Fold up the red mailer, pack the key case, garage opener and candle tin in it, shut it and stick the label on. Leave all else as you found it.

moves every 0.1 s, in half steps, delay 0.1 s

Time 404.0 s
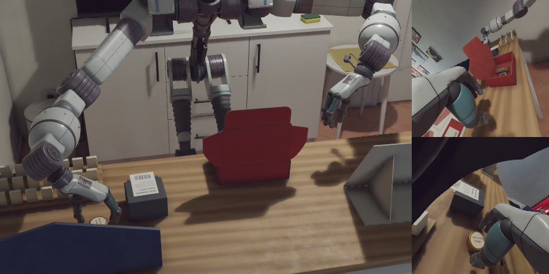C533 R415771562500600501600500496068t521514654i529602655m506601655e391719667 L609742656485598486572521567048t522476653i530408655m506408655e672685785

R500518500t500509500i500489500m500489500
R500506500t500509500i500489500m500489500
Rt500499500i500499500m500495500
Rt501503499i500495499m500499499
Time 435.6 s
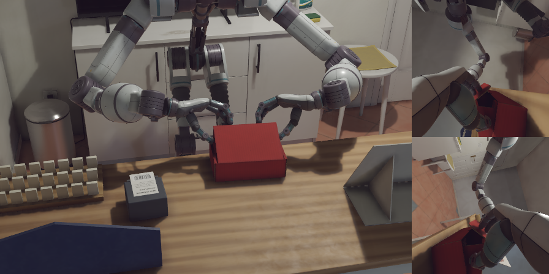C533 R507751655569563464566464566070t522511653i530602654m506602654e380755732 L558752662439563452577536448068t522485653i530397655m506396655e644742775

R456472513i500495500m500495500 L541466523502496500500t500496499i500504499m500504499e529474527
R454462503502502502500t500504500i500498500m500499500 L543452517508488500500t500496500i500504500e537462529
R454454489506506504500t501516499i500492499m500497499 L538442513518476499500t500496500i500504500m500504500
R457458465512512510500t500510500i500496500m500499500e471452479 L522448509530464499500t500495500i500504500m500504500
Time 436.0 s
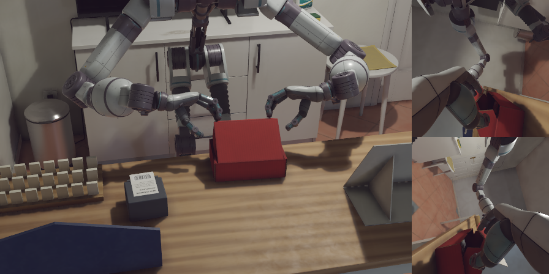C533 R498744657568564464568464564065t521512653i530597654m506597654e373750734 L567744666442565451581538454059t522480653i530402655m506400654e651735782

R458464443518520515500t500508500i500494500m500496500e481444465 L506458506536456501500t499501500i500501500m499500501
R473476455514516512500t499499500i500503501m500500501 L500476502524468501500t499499500i500503500m499502500
Rt500499500 Lt499497500i500505500m500505500
Rt500499500i500503500m500501500 Lt500496500i500505500m500509500
